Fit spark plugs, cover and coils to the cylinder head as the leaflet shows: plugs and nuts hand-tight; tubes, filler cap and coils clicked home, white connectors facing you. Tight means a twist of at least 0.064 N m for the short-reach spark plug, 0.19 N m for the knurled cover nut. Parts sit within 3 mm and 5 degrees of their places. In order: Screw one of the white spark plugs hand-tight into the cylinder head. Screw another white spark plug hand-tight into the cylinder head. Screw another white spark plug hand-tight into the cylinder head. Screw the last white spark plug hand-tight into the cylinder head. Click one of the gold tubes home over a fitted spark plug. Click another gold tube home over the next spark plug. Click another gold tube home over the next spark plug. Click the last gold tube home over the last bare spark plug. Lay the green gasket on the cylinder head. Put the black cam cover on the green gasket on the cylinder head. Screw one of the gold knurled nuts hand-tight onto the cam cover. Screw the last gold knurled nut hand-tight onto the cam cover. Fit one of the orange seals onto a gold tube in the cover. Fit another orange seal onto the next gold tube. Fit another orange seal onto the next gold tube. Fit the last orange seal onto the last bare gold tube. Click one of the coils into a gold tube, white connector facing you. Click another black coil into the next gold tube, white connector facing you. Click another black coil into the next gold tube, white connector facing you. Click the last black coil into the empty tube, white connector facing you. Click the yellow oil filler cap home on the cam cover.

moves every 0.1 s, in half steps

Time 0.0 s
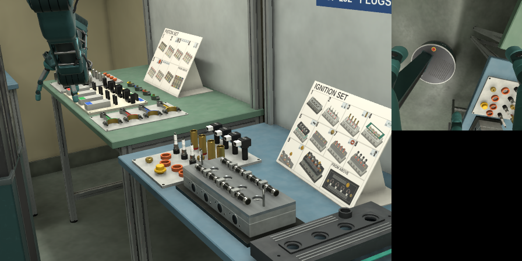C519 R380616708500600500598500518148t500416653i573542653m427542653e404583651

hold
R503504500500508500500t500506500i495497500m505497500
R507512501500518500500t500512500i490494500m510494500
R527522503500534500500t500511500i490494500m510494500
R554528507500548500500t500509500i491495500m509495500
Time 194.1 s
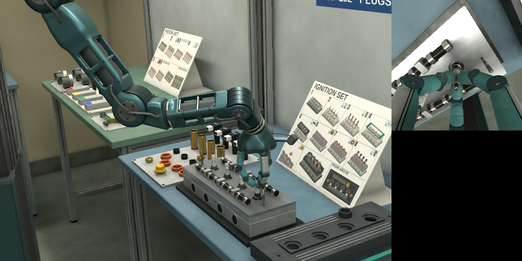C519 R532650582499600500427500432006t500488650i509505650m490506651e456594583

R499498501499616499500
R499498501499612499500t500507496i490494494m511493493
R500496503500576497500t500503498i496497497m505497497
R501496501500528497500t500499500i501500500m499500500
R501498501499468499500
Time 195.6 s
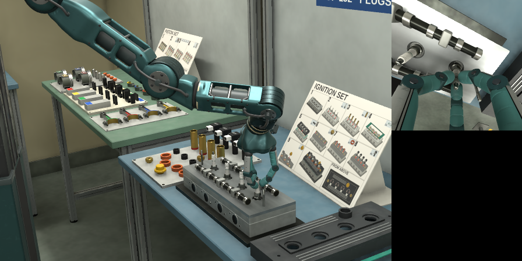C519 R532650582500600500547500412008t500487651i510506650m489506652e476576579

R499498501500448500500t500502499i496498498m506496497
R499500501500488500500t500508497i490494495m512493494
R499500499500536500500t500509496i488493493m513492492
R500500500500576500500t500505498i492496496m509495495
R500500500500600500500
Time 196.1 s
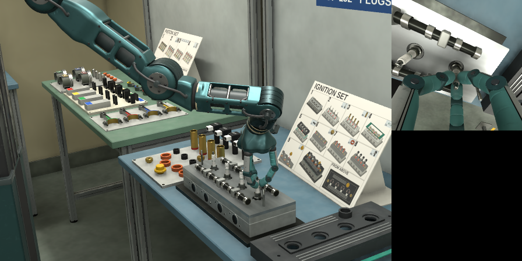C519 R532650582500600500528500404006t500488651i509505651m490506651e475577579

R497500500500612500500t500506497i491495495m510494494
R497500500500616500500t500507496i490494493m512493492
R499500501500618500500t500509495i488493492m514492491
R499500501500618500500
R499498501500618497500t500508496
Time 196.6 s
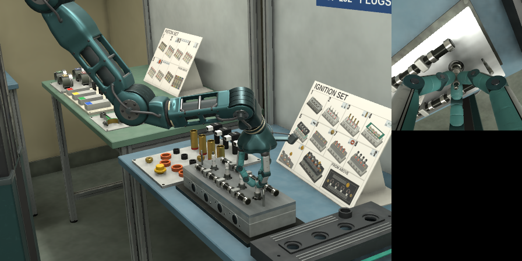C519 R532650582499600500431499427005t500489650i509505650m490506651e457593582

R499498501499616499500
R499500501499614499500
R500498503499592499500
R500498503497548497500
R501498501499514499500
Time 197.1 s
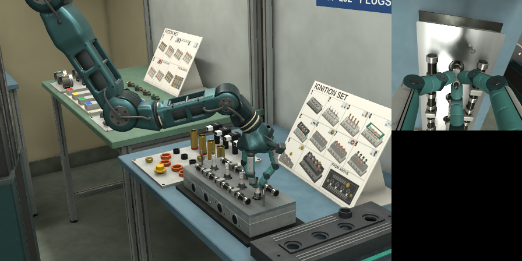C519 R531650582500600500400500492005t500488650i509505650m490505651e448598588

R501498501
hold
Rt500505498i493496496m507496496
R501498501497494500500t500501500i499500500m501500500
R501498501499470501500t500499500i501500500m499500500
R499500501499428501500
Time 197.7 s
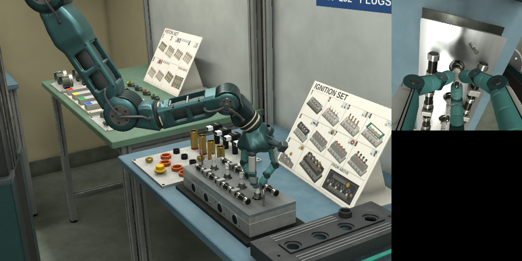C519 R531650583500600500403500477009t500487651i511506651m489506652e449598587

R499502499500396500500
R501500499500384500500
R501500499501382501500
R503500500501382501500i498499499
R501500501501384501500
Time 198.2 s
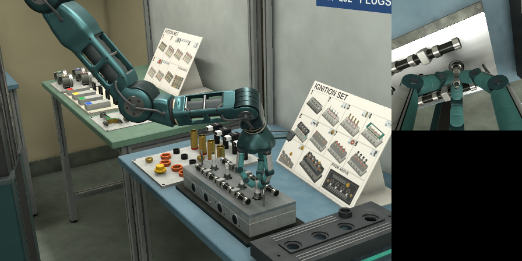C519 R532650583500600499470499405009t500487651i511506651m489506651e460591581

R501498501500384500500i498499499
R500498500501390501500
R500498500501404501500i497498499
R500498500501414501500
R499500501500438500500t500500501i499499499m502499499
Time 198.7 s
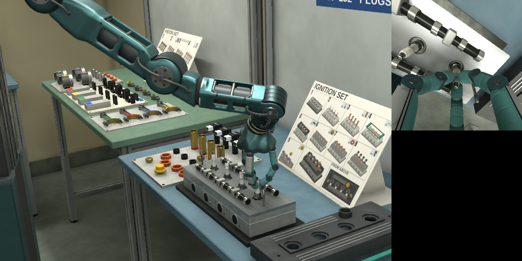C519 R532650582500600500555500416009t500487651i510506651m489506651e478573579

R499498501500476500500t500505498i494496497m508495496
R499500501500522500500t500508496i489494494m512493493
R500500500500564500500t500505497i492495496m509495495
R500500500500594500500m509495495
R499500501500608500500t500505498
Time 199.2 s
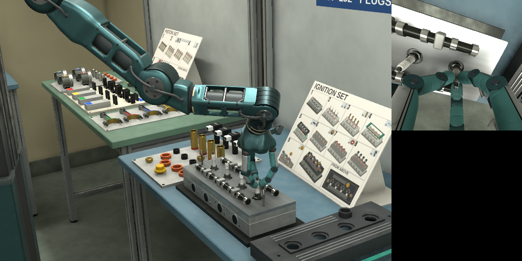C519 R532650582500600500515500401006t500488651i509505651m490506651e473580579

R499500501500616500500t500507497i491495495m511494494
R499500501500618500500t500508496i489494493m512493492
R499500501501618499500i488493492m513492492
R499500501500618497500
R499498501499616499500t500508496
